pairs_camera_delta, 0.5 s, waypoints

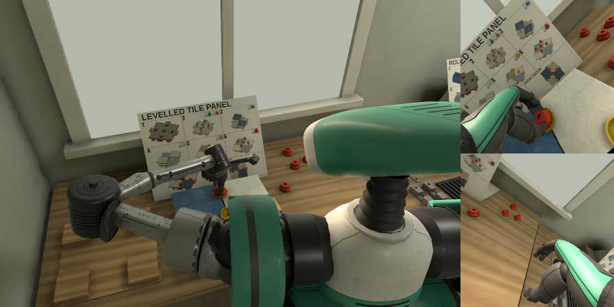R 491 51 1001, 0 80 60, -16 -59 79, 64, tips 15 7 124, 24 86 126, 7 87 125, -10 41 66, -22 39 59. L -35 107 1049, -1 80 60, 16 59 -79, 23, tips 15 -27 124, 24 -65 125, 6 -65 125, -10 -40 62, -21 -40 56. Base. Camera 798, 0 -80 -60

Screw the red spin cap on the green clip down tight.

R: position x=+0 y=+0 z=+0 grip=+1 thumb thumb_x=+0 thumb_y=+0 thumb_z=+0 index index_x=+0 index_y=+0 index_z=+0 middle middle_x=+0 middle_y=+0 middle_z=+0 ring ring_x=+0 ring_y=+0 ring_z=-1 little little_x=+0 little_y=+0 little_z=+0 | L: position x=+0 y=+2 z=+0 rotation rx=-0.5 ry=+39.7 rz=+29.6 grip=-15 thumb thumb_x=+1 thumb_y=-16 thumb_z=-4 index index_x=-1 index_y=+10 index_z=-3 middle middle_x=+0 middle_y=+8 middle_z=-3 ring ring_x=+0 ring_y=-1 ring_z=-4 little little_x=+0 little_y=-1 little_z=-3 | base forward=+0 left=+0 turn_left=+0.0
